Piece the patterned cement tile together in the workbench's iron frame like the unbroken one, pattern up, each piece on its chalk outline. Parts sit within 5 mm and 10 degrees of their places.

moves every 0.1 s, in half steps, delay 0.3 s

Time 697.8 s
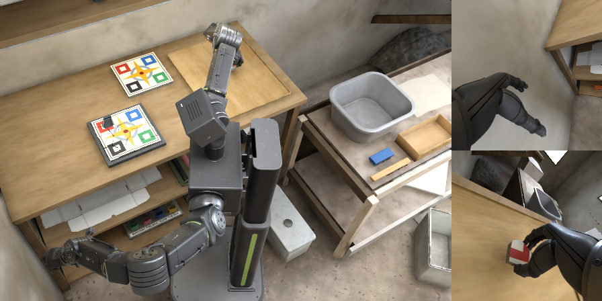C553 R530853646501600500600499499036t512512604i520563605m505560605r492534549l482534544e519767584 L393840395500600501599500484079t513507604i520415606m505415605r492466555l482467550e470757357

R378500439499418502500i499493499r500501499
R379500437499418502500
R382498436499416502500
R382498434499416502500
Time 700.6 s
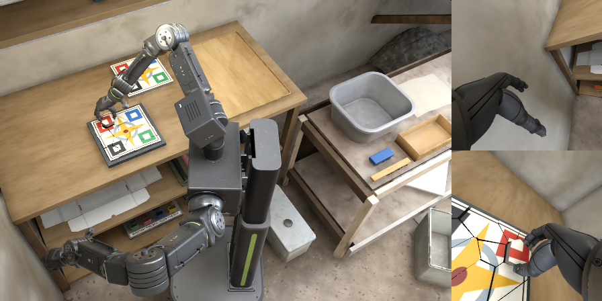C553 R399855558501600501402501481036t513513605i520563605m506560606r492536547l482535543e470755569 L393841395500600501599500484079t513507604i520415606m505415605r492466555l482467550e471757357

hold
hold
hold
R502498501
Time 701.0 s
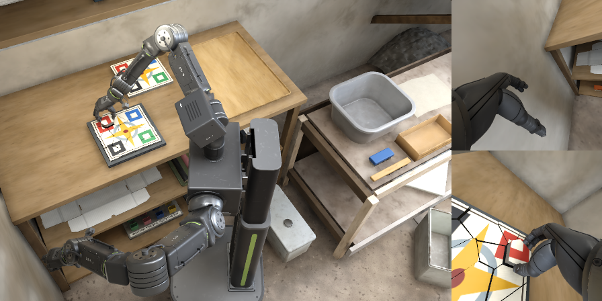C553 R399855558500600500402500479036t513513605i520563605m506560606r492536547l482535543e470755569 L393841395500600501599500484079t513507604i520415606m505415605r492466555l482467550e471757357

R501498503
hold
R502498501
hold
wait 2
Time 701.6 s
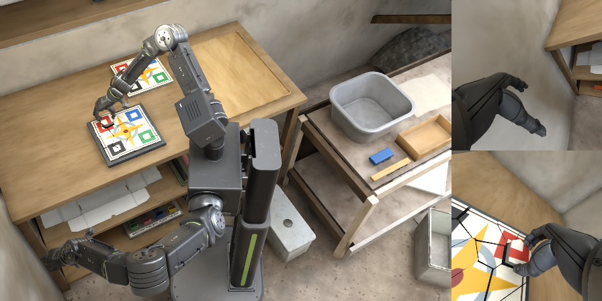C553 R399855559500600500402500479036t513513605i520563605m506560606r492536547l482535543e470755569 L393841395500600501599500484079t513507604i520415606m505415605r492466555l482467550e471757357

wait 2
R503502499498496499500
R503506499498494499500
R503508499
R503510499
R503510499500502500500
R503508499500506500500
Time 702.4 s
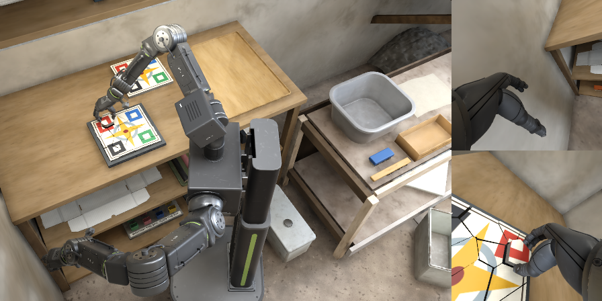C553 R399856559501600499403500477036t513513605i520563605m506560606r492536547l482535543e469755568 L393841395500600501599500484079t513507604i520415606m505415605r492466555l482467550e471757357

hold
hold
hold
Rt501512498i499494499m499494498
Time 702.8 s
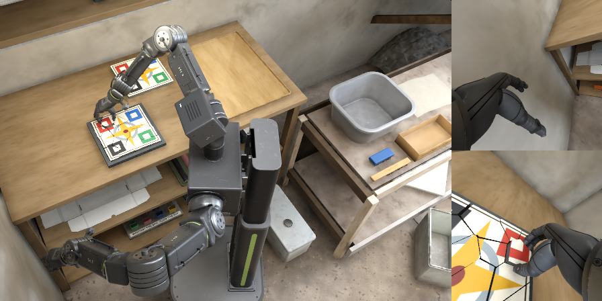C553 R399858559501600499402501479036t513513605i520563605m506560606r492536547l482535543e469757571 L393841395500600501599500483079t513507604i520415606m505415605r492466555l482467550e471757357

Rt500504500i500498500m500498500
Rt500499500i500501500m500501500
Rt500499500i500501500
Rt500499500i500502500m500502500
Rt500498500i500503500m500503500
Rt500495500i500506500m500509500r500499501l500499502
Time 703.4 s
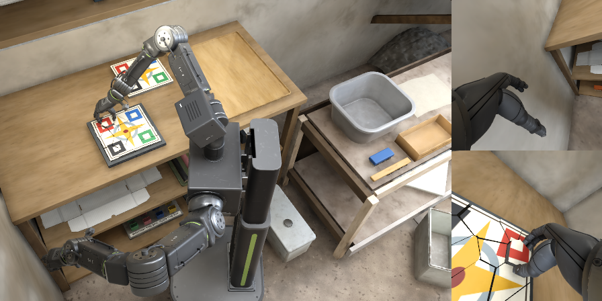C553 R399858558501600499402501479039t513511605i520564606m505561606r492536547l482535543e470758571 L393841395500600501599500483079t513507604i520415606m505415605r492466555l482467550e471757357

Rt500497500r500498505l500499503
Rr500499504
Rt500501500r500498504l501499504
Rr500499505
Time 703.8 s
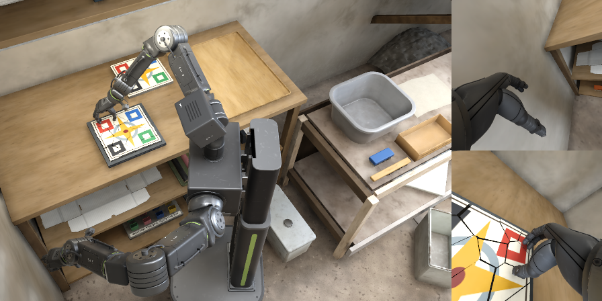C553 R399858558501600499402501479047t513508605i520568606m505566606r492536547l482534544e469758571 L393841395500600501599500484079t513507604i520415606m505415605r492466555l482467550e471757357

Rl501499503
hold
R503496499l500500501
R503494499l500500501
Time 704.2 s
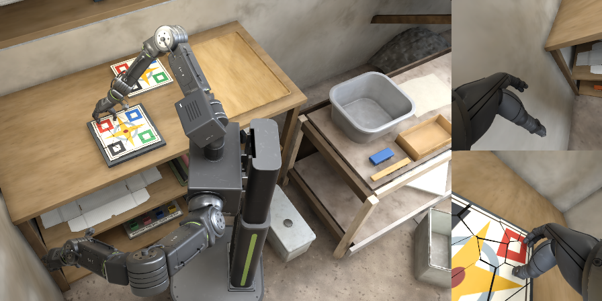C553 R399858558501600499402501479050t513508605i520570605m505570606r492533553l482533548e469758571 L393841395500600501599500483079t513507604i520415606m505415605r492466555l482467550e471757357

R500486500
R501478498500502500500
R502470494
R505468483500506500500
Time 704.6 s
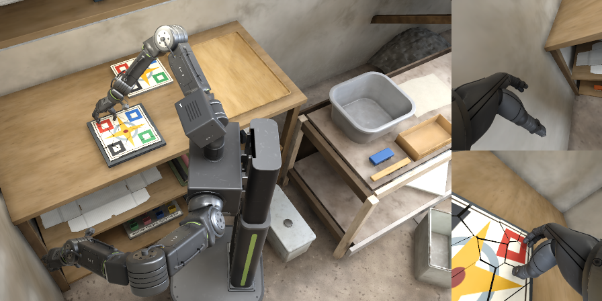C553 R399857558501600499402501479049t513508605i520570605m505570606r492534555l482533550e470758571 L393841395500600501599500483079t513507604i520415606m505415605r492466555l482467550e471757357

R508464460500512500500
R514462432500520500500e534500521
R519458399500528500500e534514532
R524454373499536502500e511518520
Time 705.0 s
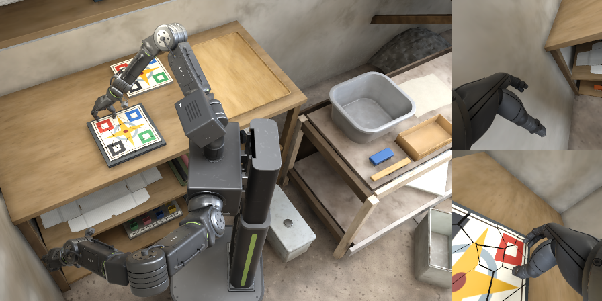C553 R399852557501600499402501482049t513508605i520570605m505570606r492534555l482533550e470753567 L393841395500600501599500484079t513507604i520415606m505415605r492466555l482467550e471757357

R527452351499542502500e476516501
R528454342502546501500e441516479
R527460351500544500500e420514459
R525468365500540500500e413512445
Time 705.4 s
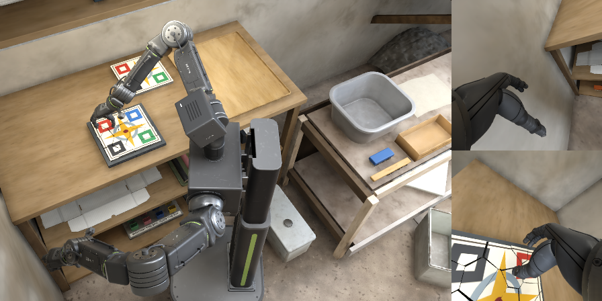C553 R402845538500600499400500501049t513508605i520570605m505570606r492534555l482533550e475754571 L393840395500600501599500484079t513507604i520415606m505415605r492466555l482467550e471757357

R521476396497530501500e427510447
R516484428498520499500e448504454
R509490463
hold
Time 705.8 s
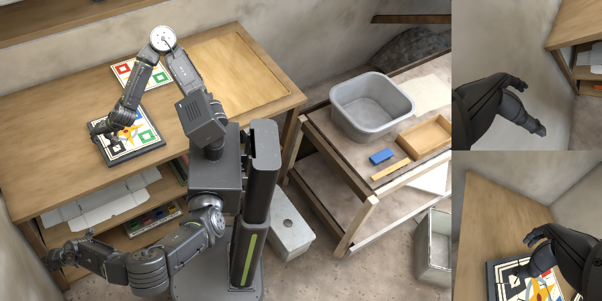C553 R407838512500600500404500527049t513508605i520570605m505570606r492534555l482533550e463756565 L393841395500600501599500484079t513507604i520415606m505415605r492466555l482467550e471757357

hold
hold
hold
hold
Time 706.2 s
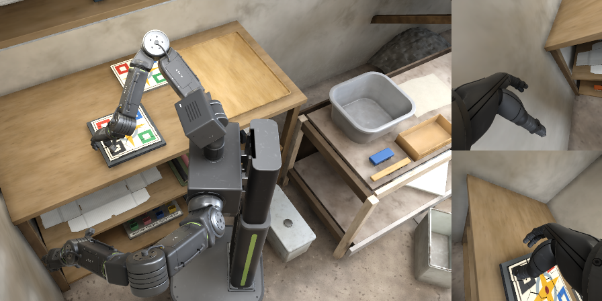C553 R408837505500600500406500533049t513508605i520570605m505570606r492534555l482533550e456756559 L393841395500600501599500483079t513507604i520415606m505415605r492466555l482467550e471757357

hold
R501500503
hold
hold
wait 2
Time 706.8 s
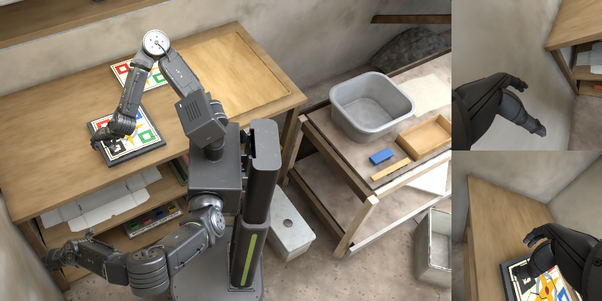C553 R408837505500600500406500533049t513508605i520570605m505570606r492534555l482533550e457756559 L393841395500600501599500484079t513507604i520415606m505415605r492466555l482467550e471757357

hold
R502498501
hold
hold
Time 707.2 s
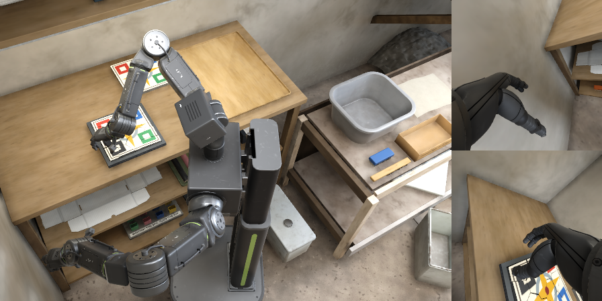C553 R408837505500600500406501533049t513508605i520570605m505570606r492534555l482533550e457756559 L393841395500600501599500484079t513507604i520415606m505415605r492466555l482467550e471757357

hold
hold
hold
hold
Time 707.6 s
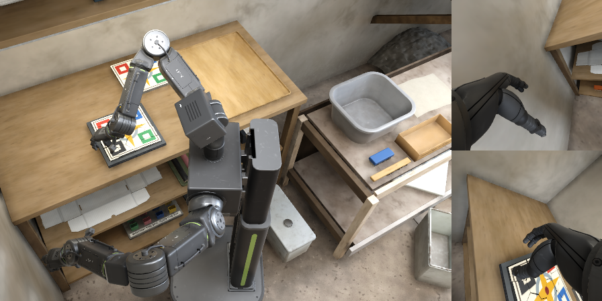C553 R408837505500600500406501533049t513508605i520570605m505570606r492534555l482533550e457756559 L393841395500600501599500483079t513507604i520415606m505415605r492466555l482467550e471757357

done
